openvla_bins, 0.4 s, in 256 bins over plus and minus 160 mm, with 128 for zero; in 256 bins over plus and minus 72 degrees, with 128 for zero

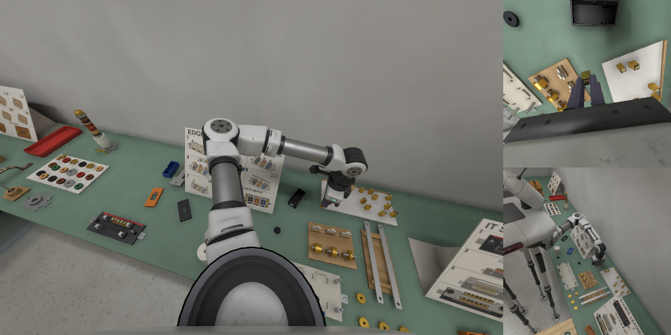R 279 131 633, 1 65 76, 42 -69 59, 12. Base. Head 0 49. Camera 677, 0 -66 -75

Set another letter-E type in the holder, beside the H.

37 141 116 128 99 95 0 128 128 128 128 128
